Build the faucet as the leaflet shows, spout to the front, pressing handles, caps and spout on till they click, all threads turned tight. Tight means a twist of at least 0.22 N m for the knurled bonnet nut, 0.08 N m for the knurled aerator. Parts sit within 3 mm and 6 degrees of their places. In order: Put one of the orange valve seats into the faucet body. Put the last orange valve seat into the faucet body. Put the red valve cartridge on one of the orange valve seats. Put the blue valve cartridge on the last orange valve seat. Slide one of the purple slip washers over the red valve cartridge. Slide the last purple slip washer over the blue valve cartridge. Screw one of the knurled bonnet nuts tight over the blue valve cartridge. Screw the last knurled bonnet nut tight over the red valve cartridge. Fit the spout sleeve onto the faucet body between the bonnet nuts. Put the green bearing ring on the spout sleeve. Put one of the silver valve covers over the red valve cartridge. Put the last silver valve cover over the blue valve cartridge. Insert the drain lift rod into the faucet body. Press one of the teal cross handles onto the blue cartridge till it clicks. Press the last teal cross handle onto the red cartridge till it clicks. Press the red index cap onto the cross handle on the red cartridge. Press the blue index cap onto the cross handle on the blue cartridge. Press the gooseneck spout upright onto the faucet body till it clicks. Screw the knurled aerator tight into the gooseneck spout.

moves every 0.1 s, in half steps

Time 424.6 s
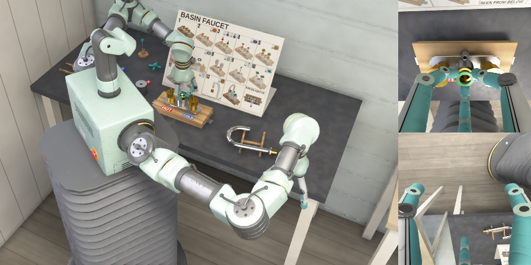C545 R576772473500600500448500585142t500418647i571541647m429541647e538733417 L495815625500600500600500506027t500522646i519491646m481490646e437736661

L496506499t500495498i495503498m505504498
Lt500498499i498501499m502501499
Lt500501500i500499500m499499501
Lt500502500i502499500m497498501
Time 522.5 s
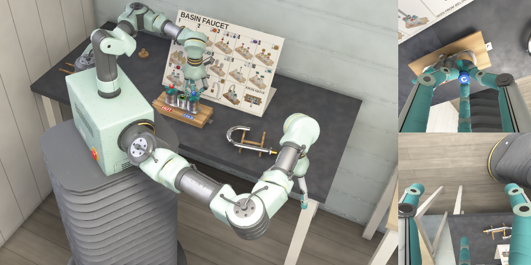C545 R576772473500600500448500585142t500418647i571541647m429541647e538733417 L507806619500600500594501466023t500519646i517490646m483490646e448744658

L497494500t500501500m499499500
L497484500
L497472500
L497472500
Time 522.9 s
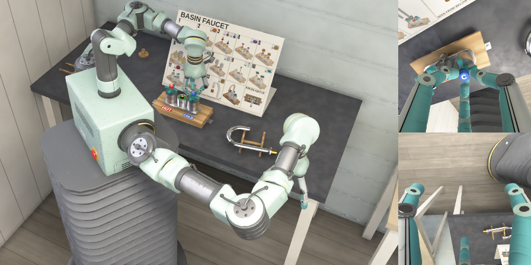C545 R576772473500600500448500585142t500418647i571541647m429541647e538733417 L507803619500600500594500466024t500520646i517490646m482490647e448743658

L497480500
Lt500500501
L497494500
hold
Lt500495500i497502500m504503500
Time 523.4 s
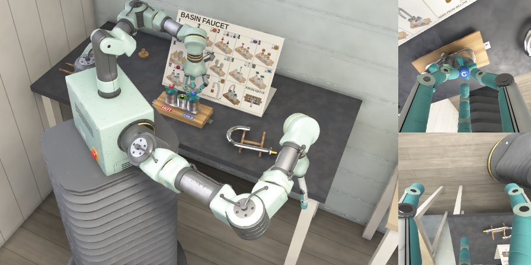C545 R576772473500600500448500585142t500418647i571541647m429541647e538733417 L507802619499600500594501466024t500520647i517490646m482490647e448741658

Lt500494500
Lt500494500i497502501m504503500
Lt500494500i496502501m505502500
Lt500494500i496502500m505502500
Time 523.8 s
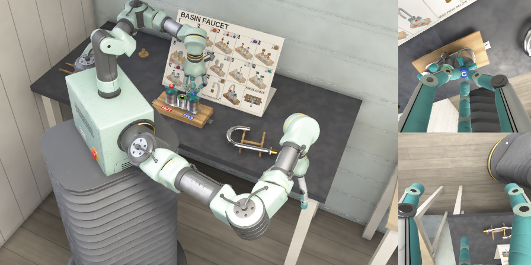C545 R576772473500600500448500585142t500418647i571541647m429541647e538733417 L506802619500600500594501466014t500513647i514492647m487493647e448741658

Lt500494500i495503500m505502500
Lt500494500i495503500m505503500
Lt500495500i495503500m505503500
Li495503500m505503500
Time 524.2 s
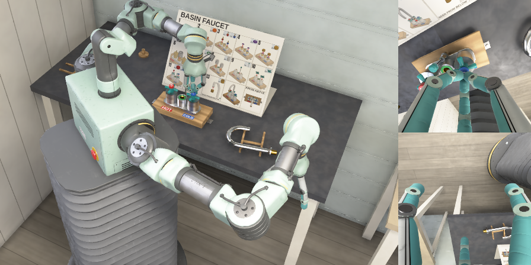C545 R576772473500600500448500585142t500418647i571541647m429541647e538733417 L507802619500600500594501466002t500506647i509495647m492495647e448741658

Lt500497499i497502499m502502499
Lt500494497i493504496m506504496
Lm506504496
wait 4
L496512502
L496524502t500495497
